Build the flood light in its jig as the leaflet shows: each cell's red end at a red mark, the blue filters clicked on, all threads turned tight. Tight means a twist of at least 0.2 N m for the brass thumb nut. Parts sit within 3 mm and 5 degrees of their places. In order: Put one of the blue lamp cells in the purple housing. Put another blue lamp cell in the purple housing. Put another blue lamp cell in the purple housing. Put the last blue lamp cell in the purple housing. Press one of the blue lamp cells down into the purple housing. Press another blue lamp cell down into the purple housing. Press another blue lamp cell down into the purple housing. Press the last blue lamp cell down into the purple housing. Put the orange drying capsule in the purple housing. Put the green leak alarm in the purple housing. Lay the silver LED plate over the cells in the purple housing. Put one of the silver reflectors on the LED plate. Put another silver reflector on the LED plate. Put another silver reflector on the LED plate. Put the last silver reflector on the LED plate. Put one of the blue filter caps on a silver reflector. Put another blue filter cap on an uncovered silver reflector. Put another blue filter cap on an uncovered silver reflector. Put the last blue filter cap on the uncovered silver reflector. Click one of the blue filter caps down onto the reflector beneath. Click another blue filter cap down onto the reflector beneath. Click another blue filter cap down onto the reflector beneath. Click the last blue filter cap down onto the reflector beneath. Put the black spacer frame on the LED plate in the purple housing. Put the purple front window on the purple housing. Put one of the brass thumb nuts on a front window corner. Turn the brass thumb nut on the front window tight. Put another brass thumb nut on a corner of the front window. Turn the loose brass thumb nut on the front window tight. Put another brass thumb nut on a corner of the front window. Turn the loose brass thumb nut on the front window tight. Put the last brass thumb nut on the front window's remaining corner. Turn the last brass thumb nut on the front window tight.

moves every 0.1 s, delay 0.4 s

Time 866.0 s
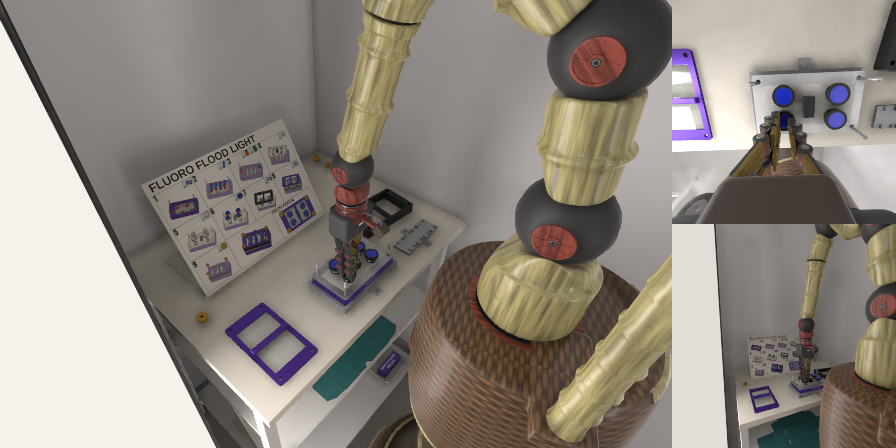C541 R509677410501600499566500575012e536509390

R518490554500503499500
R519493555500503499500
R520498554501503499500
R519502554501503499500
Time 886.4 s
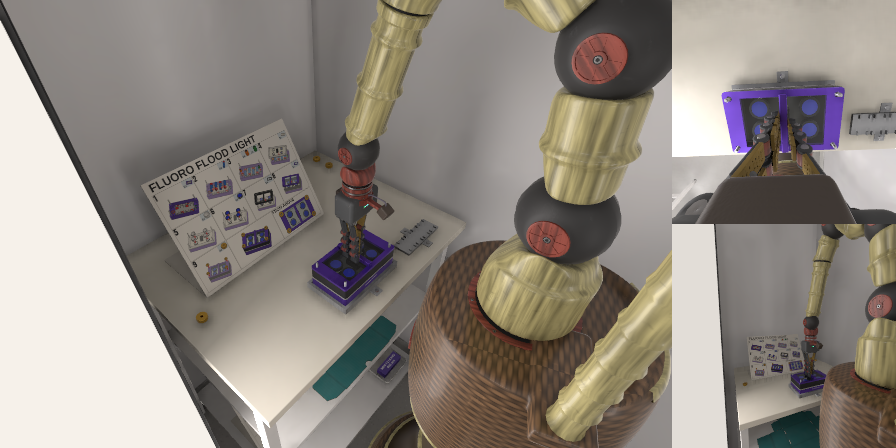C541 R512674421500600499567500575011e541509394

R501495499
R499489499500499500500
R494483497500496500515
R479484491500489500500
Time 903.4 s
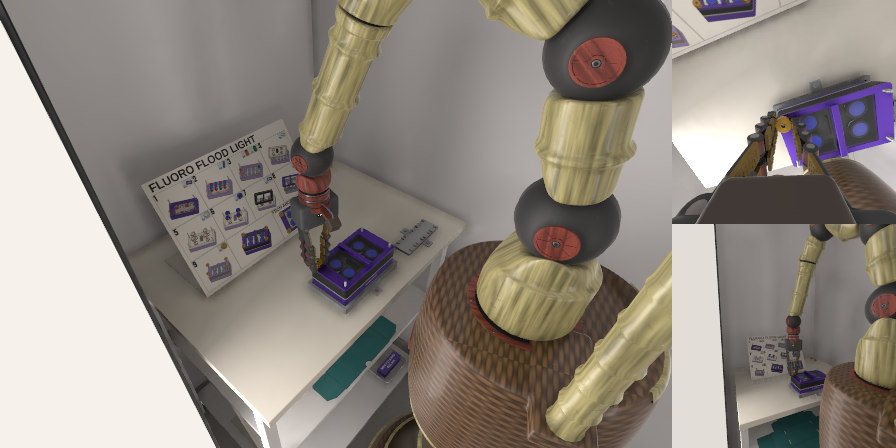C541 R491673413501600499590500544023e531511388

R501498500500558500510
R501498500500544500500
R501498500500528500500
R501498500500508500500
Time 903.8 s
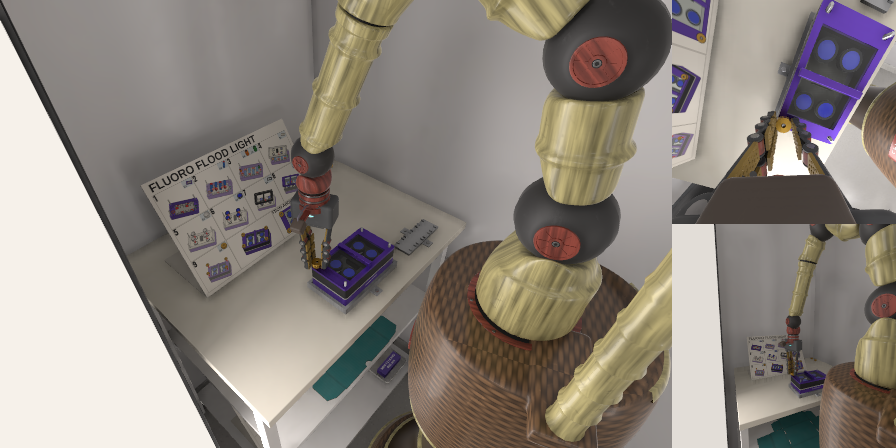C541 R491673413501600499590499457023e531511387

R501499499500490500500
R501499500500468500500
R501499500500450500500
R501499500500441500500
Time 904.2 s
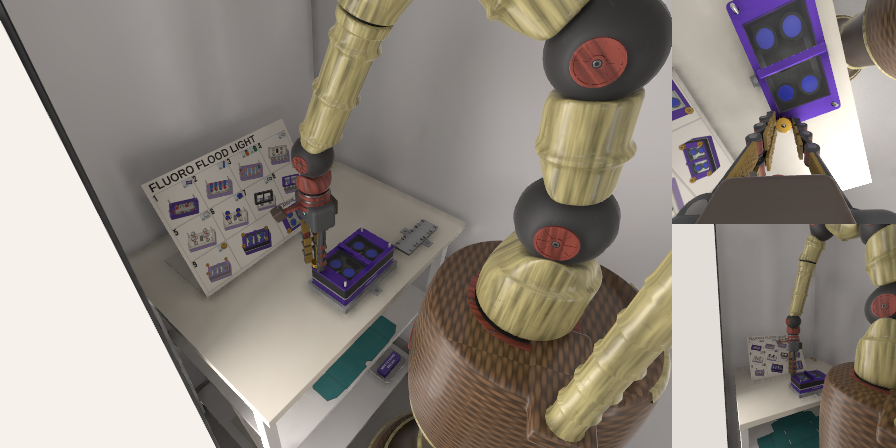C541 R490673413500600500545499411029e532511387

R502499500500439500500
R502498500500439500500
R501498501500439500500
R501498501500439500500
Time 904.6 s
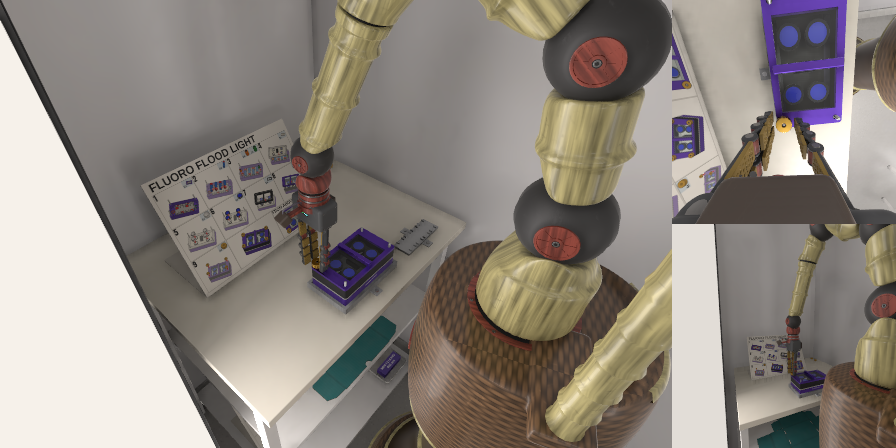C541 R490673413501600500570499428033e531511387

R501499500499439500500
R501499500499439500500
R500499501500439501500
R500498501500439501500
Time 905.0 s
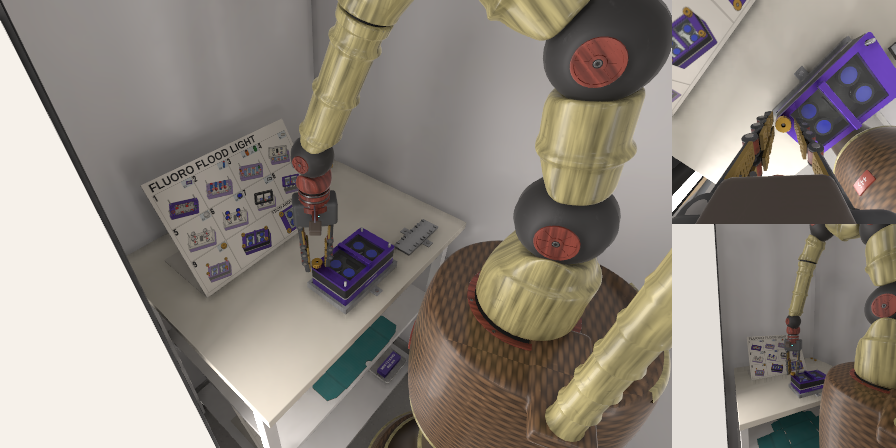C541 R491673413501600500598499521033e532511387

R501498500500440500500
R501498500500440500500
R500499500500439501500
R500499500500439501500e495500502
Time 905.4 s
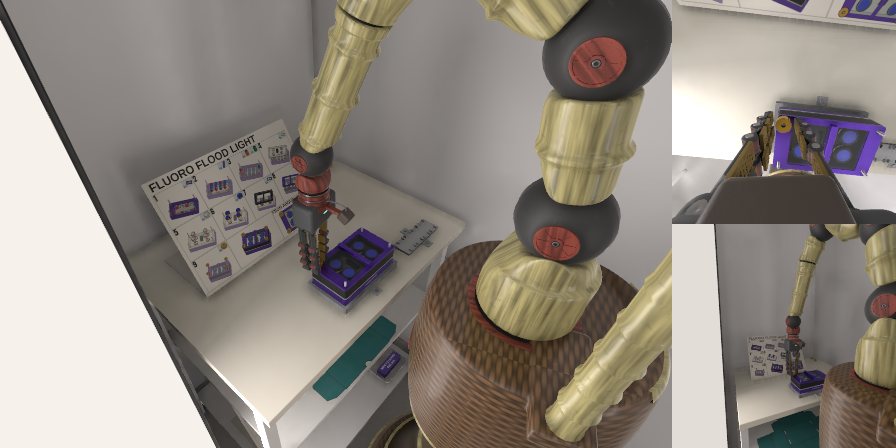C541 R491673413501600499554500584033e531511388

R501499499500439500500
R501498499500439500500
R501499499500439500500
R501498499500440501500
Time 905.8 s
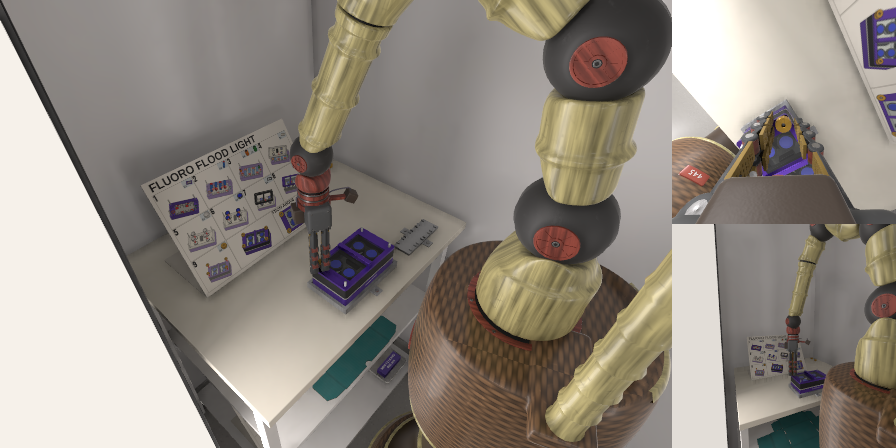C541 R490673413501600499468501595033e531512388

R501499499500441501484
R501499500500451500500
R501498500500463500500
R501498500500479500500
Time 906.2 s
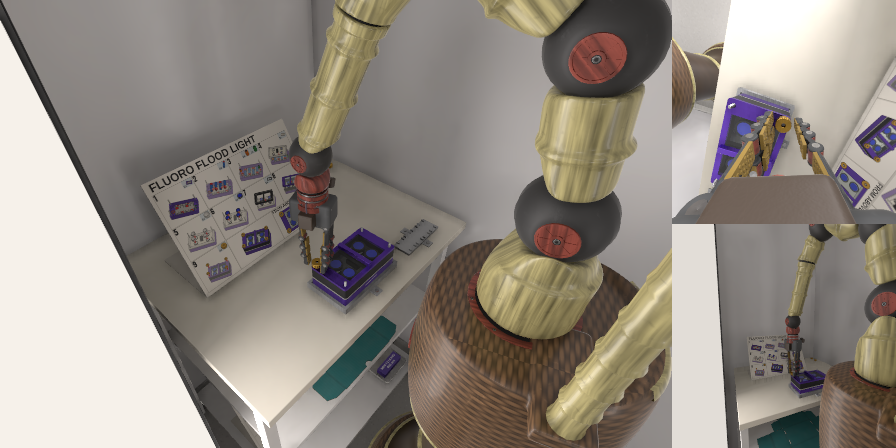C541 R490673413501600499403501523033e531511388

hold
hold
hold
hold
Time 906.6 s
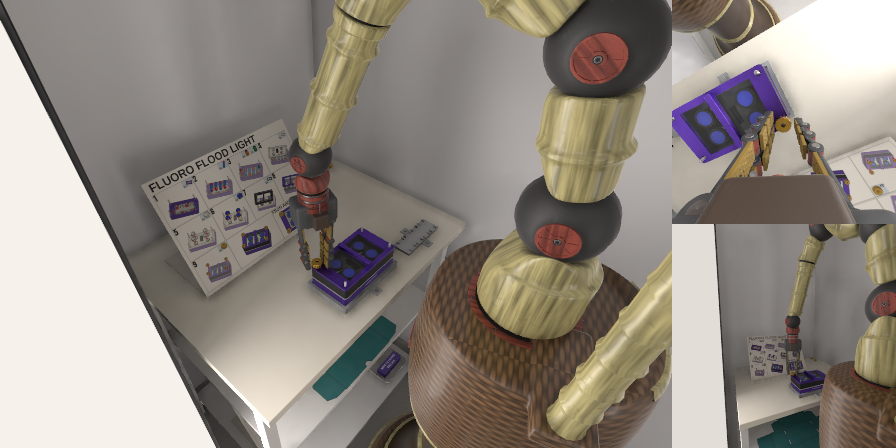C541 R490673413501600500412501453032e531511388

hold
R501499500500525500490
R501499500500550500500
R501499500500560500500
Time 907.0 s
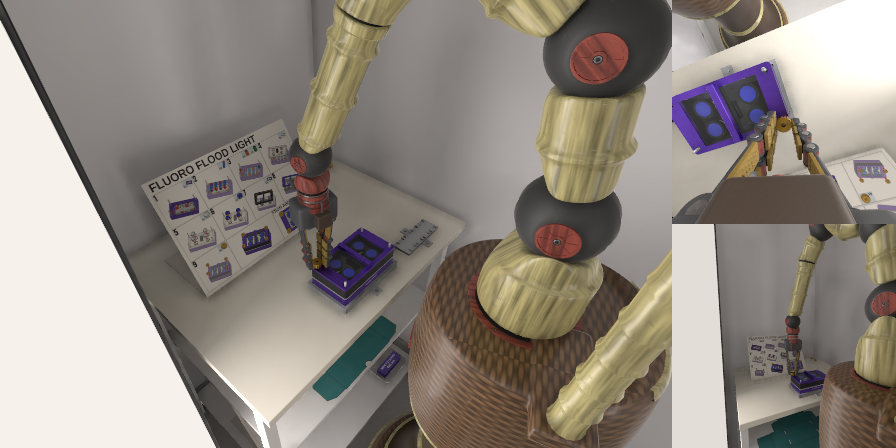C541 R490673413501600500415501447023e531511388

R501499500500560500500
R501499500500560500500
R501499500500560500500
R501499500500560500500
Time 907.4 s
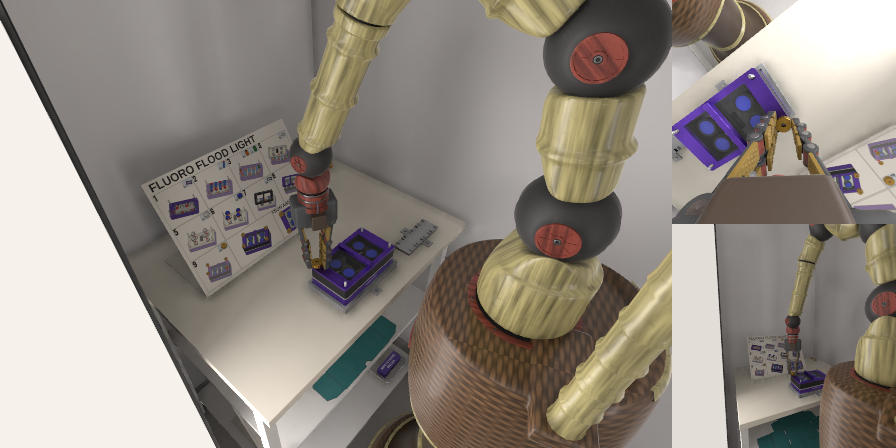C541 R490673413501600499402501480023e531511388

R501499500500561500500
R501499500500561500500
R501499500500560499500
R501499500500560499500
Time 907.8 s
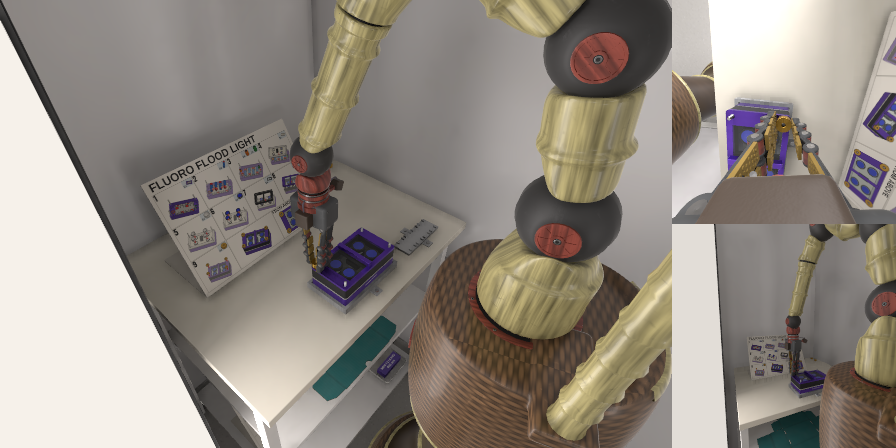C541 R490673413501600499423501564023e531511388

R501499500500561500500
R501499500501561500500
R501499500501560500500
R501499500501560500500
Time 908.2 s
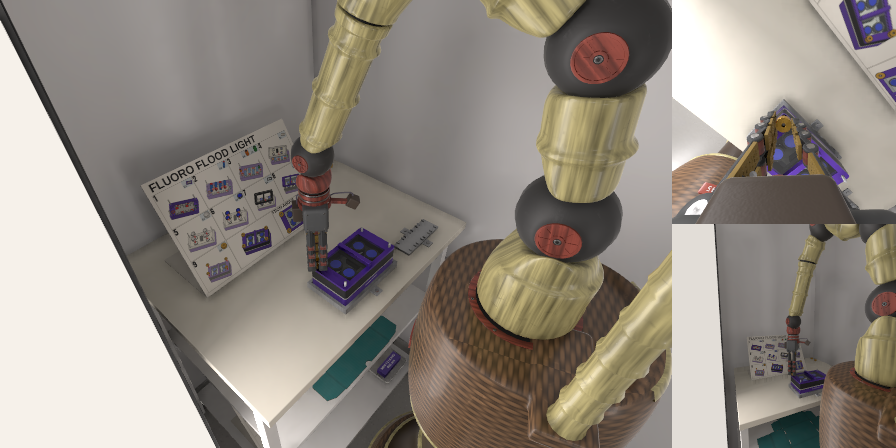C541 R491673413501600499501501600023e531511388

R501499500500561500500
R501499500500561500500
R501499500500560500500
R501499500500560500500
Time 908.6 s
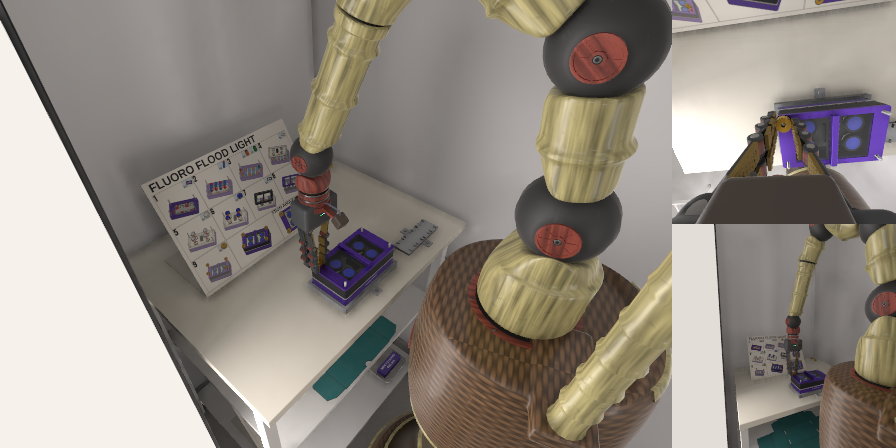C541 R491673413501600499578500562023e531511388

R501499500500561499500
R501499500500561499500
R501499500500558499510
R501498500500544500500
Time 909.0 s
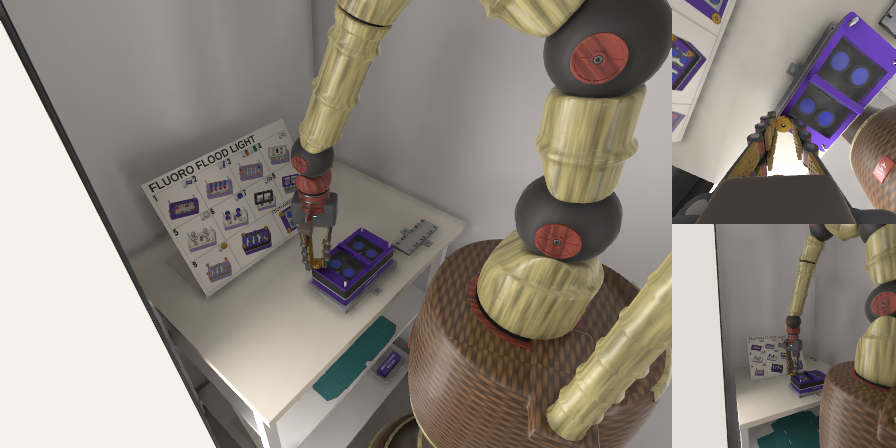C541 R491673413501600499598499478023e531511388

R501498500500527500500
R501498500500508500500
R501499500500490500500
R501499500500468500500
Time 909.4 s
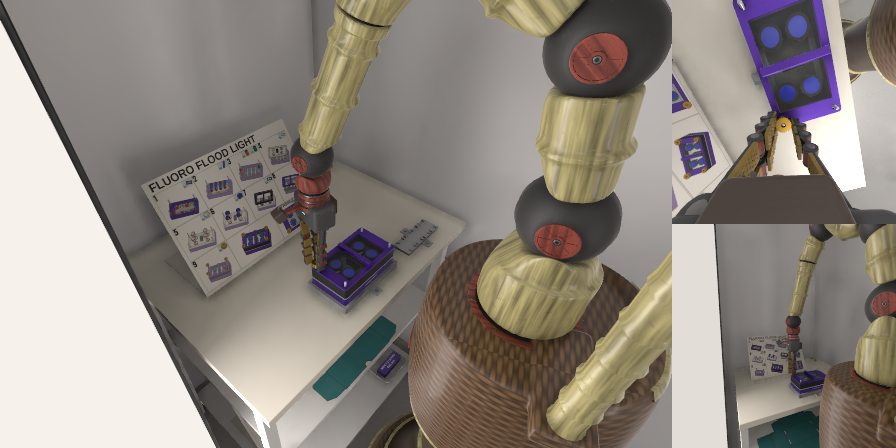C541 R490673413501600499545499411023e531511388

R502499500500450500500
R502498500500441500500
R502498500500439500500
R501498500500439500500
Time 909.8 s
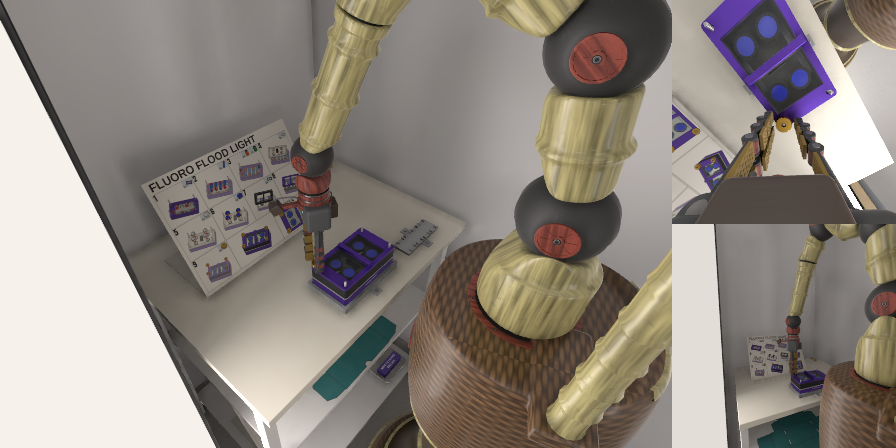C541 R490673413500600499530499405033e531511388

R501499500500439501500
R501499500500439501500
R501499500500439500500
R501498501500439500500
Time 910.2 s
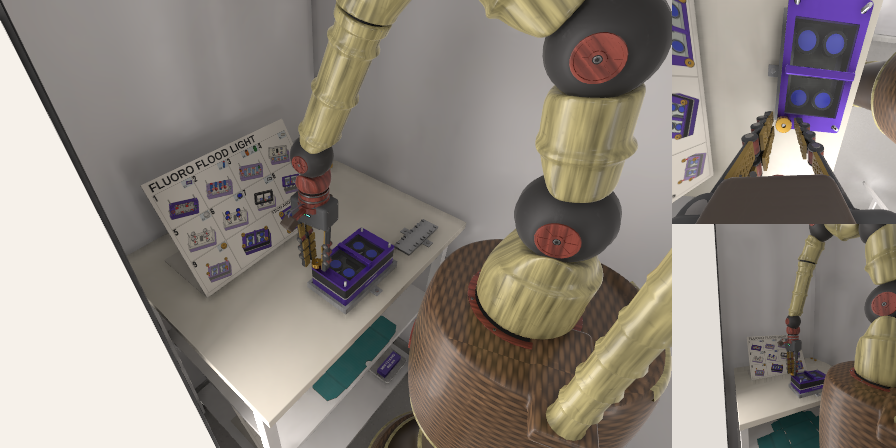C541 R491673413501600499589499455033e531511388

R501499501500440500500
R501499500500440500500
R501499500500439500500
R501498500500439500500
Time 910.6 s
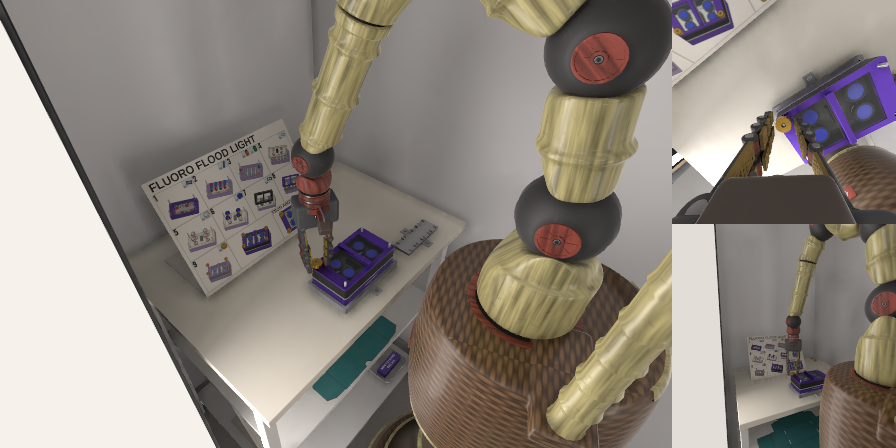C541 R491673413500600500595500532033e531511388

R501498500500439500500
R500499500500439500500
R500499500500439500500
R501499499500440500500
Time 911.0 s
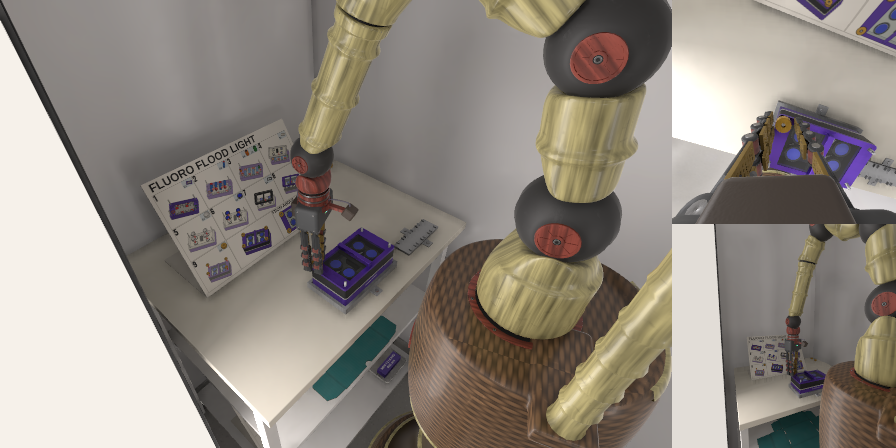C541 R490673413501600500524500597033e531511388

R501498499499440501500
R501498499499439501500
R501498500500441500480
R501499500501450500500
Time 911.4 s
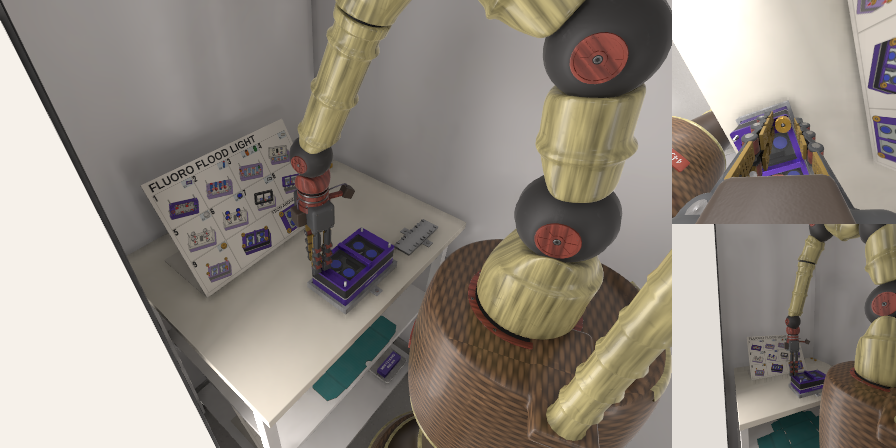C541 R490673413501600500439501579033e531511388

R501499499500463500500
R501499499500480500500
R501498500500493501500
hold
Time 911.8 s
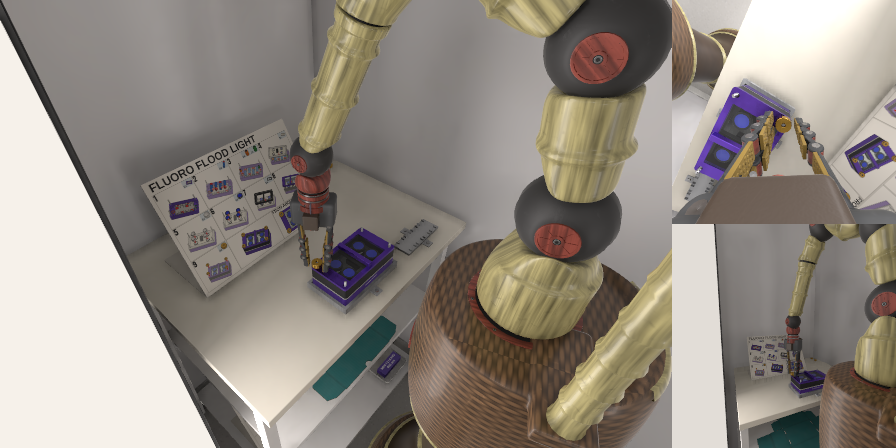C541 R490673413501600499400501503033e531511388

hold
hold
hold
R501499500500525500500
